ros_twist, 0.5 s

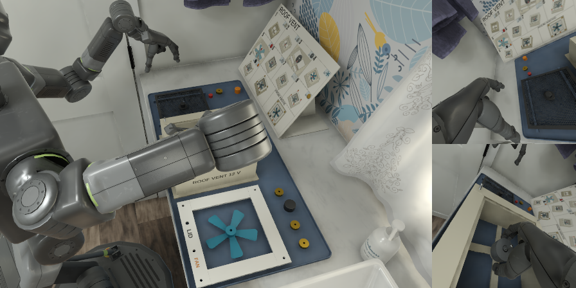R 443 -67 42, -1 0 -100, 63 78 0, 56, tips 15 11 124, 24 82 126, 7 83 126, -10 40 66, -21 39 60. L 504 271 148, 0 0 -100, -100 0 0, 96, tips 15 12 123, 24 -105 124, 6 -106 125, -10 -40 66, -22 -39 60. Base. Camera 38 -630 822, 42 53 -74, 80 -61 2

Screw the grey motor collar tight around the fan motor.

right_twist: {linear: {x: 0.003, y: 0.003, z: 0.000}, angular: {x: 0.00, y: -0.02, z: 0.32}}
right_gripper: {position: 0.056}
right_thumb: {thumb_x: 0.000, thumb_y: 0.000, thumb_z: 0.000}
right_index: {index_x: 0.000, index_y: 0.000, index_z: 0.000}
right_middle: {middle_x: 0.000, middle_y: 0.000, middle_z: 0.000}
right_ring: {ring_x: 0.000, ring_y: 0.000, ring_z: 0.000}
right_little: {little_x: 0.000, little_y: 0.000, little_z: 0.000}
left_twist: {linear: {x: 0.000, y: 0.002, z: -0.001}, angular: {x: 0.00, y: 0.00, z: 0.00}}
left_gripper: {position: 0.096}
left_thumb: {thumb_x: 0.000, thumb_y: 0.000, thumb_z: 0.000}
left_index: {index_x: 0.000, index_y: 0.000, index_z: 0.000}
left_middle: {middle_x: 0.000, middle_y: 0.000, middle_z: 0.000}
left_ring: {ring_x: 0.000, ring_y: 0.000, ring_z: 0.000}
left_little: {little_x: 0.000, little_y: 0.000, little_z: 0.000}
cmd_vel: {linear: {x: 0.000, y: 0.000}, angular: {z: 0.000}}
